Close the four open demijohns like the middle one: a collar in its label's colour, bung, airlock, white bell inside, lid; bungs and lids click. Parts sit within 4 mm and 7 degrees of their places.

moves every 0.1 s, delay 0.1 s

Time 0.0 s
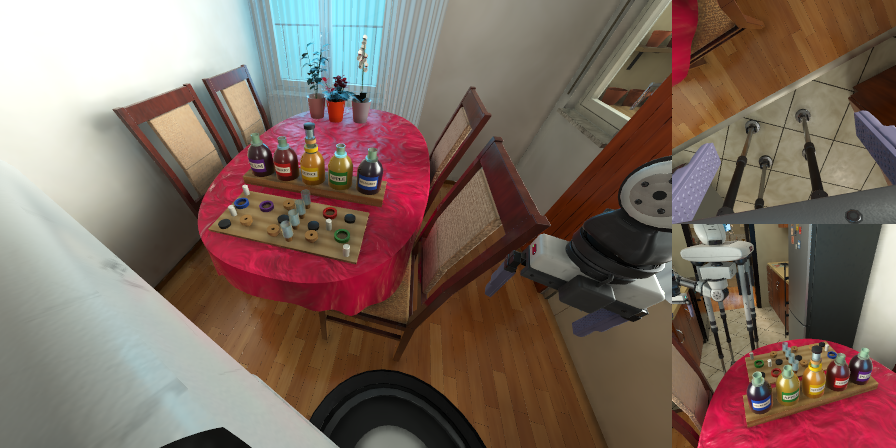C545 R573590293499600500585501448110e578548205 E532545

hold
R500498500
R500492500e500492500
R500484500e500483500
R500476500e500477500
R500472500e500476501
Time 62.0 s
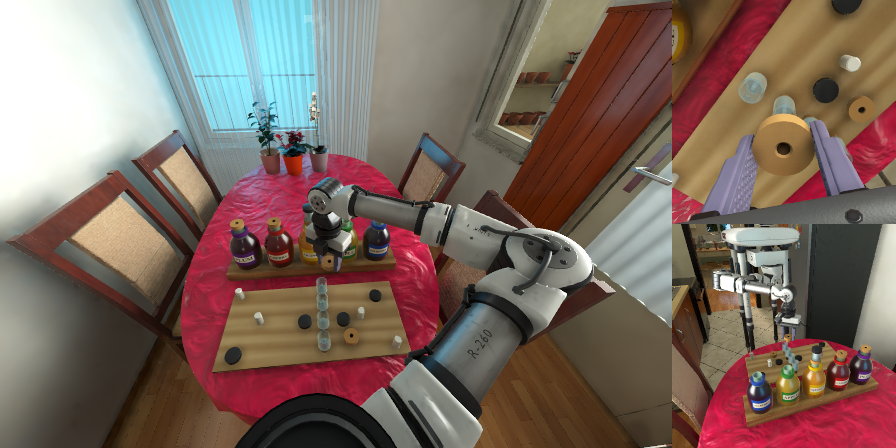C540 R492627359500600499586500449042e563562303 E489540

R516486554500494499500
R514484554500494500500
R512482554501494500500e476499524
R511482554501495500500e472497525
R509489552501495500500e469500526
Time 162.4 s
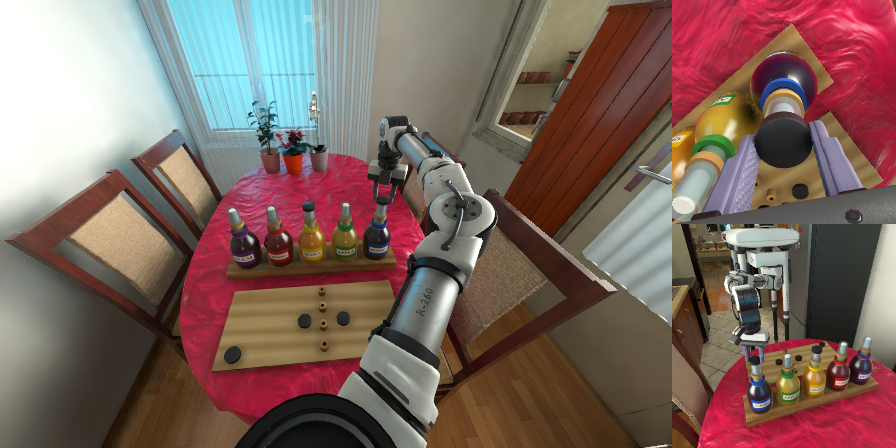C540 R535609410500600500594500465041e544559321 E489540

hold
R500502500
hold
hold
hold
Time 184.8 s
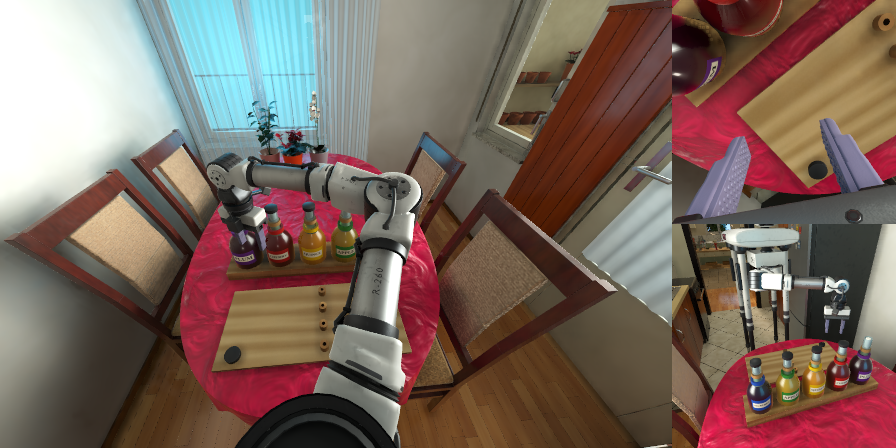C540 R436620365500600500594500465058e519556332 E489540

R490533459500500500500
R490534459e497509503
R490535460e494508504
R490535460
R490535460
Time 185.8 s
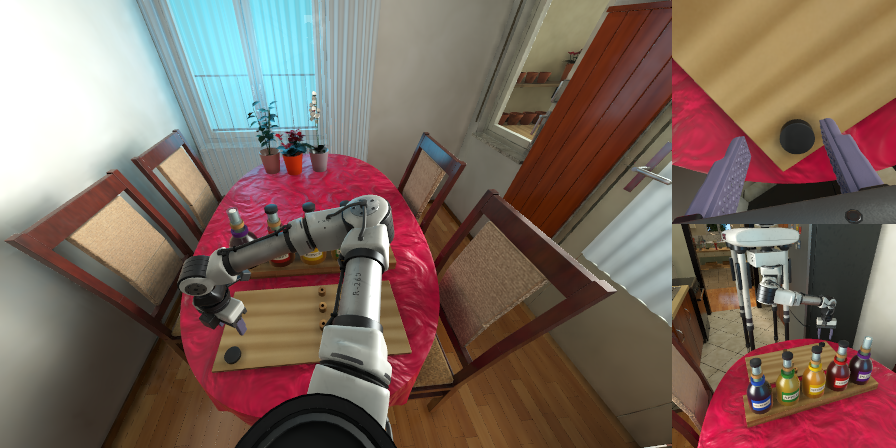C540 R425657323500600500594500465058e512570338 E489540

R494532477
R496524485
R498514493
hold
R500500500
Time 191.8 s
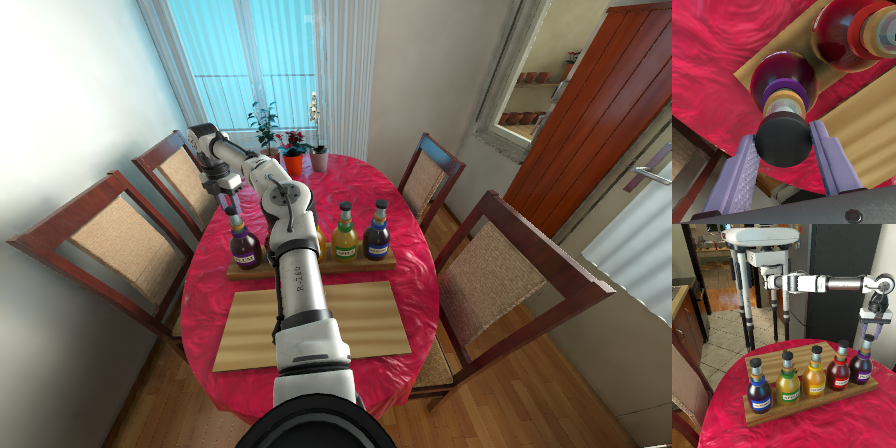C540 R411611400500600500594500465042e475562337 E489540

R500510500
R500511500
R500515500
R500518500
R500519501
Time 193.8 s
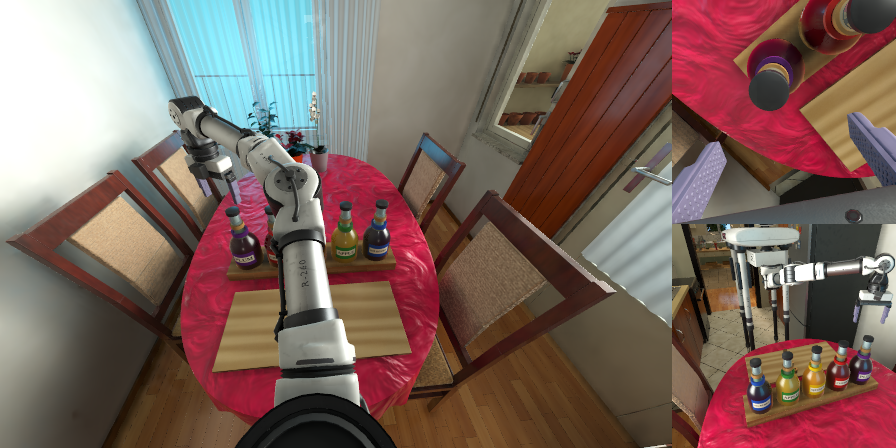C540 R412592391500600501594500465100e480552334 E489540

R502479476e513486496
R501490486
R500497495
hold
hold
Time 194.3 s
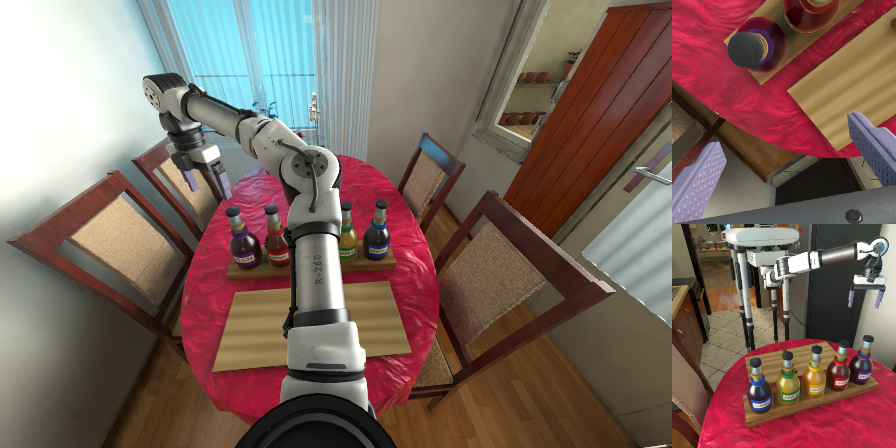C540 R413583381500600500594500465100e486545333 E489540

hold
hold
hold
hold
hold
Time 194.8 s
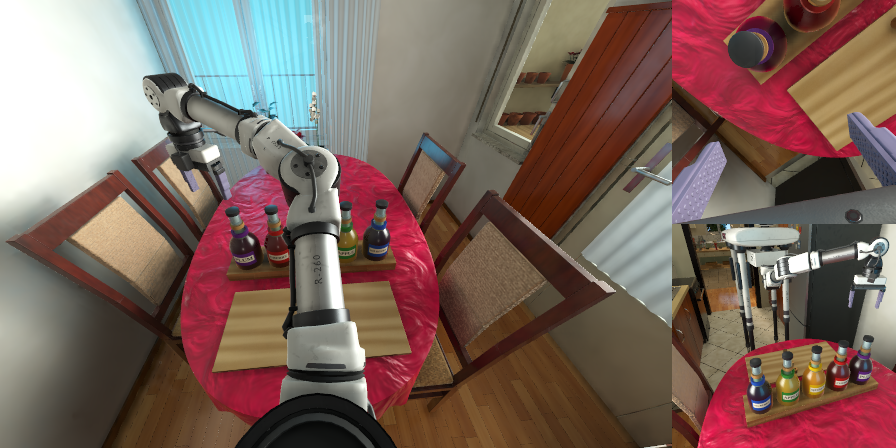C540 R413583381500600500594500465100e486545333 E489540

hold
hold
hold
hold
hold
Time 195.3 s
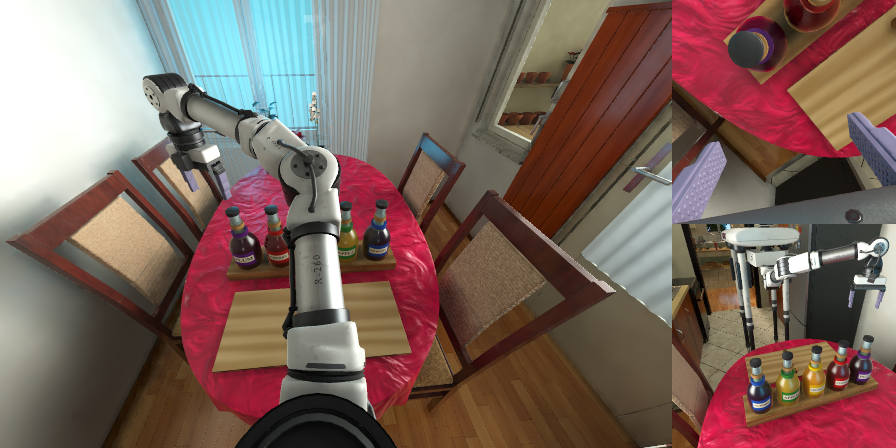C540 R413583381500600500594500465100e486545333 E489540

done
